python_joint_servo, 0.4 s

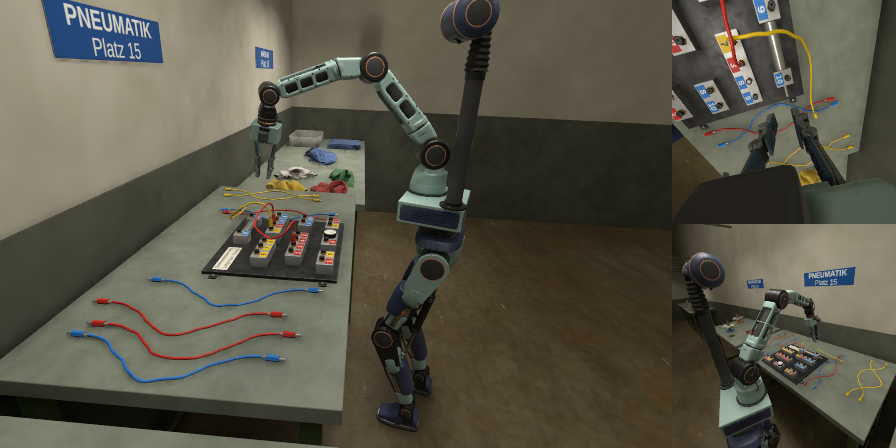R joints -22 36 11 75 -19 65 -72, 588 248 1098, 18 -11 -98, 93 34 13, 28. Torso joints 416. Base. Camera -160 1370 1445, 35 -86 -38, -92 -39 4
arm.servo_j([-0.385, 0.632, 0.189, 1.304, -0.333, 1.131, -1.251])
arm.gripper.move(0.028)
torso.move(0.416)
base.move(0.000, 0.000, 0.000)

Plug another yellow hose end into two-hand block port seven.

arm.servo_j([-0.436, 0.893, 0.083, 0.985, -0.540, 1.226, -1.350])
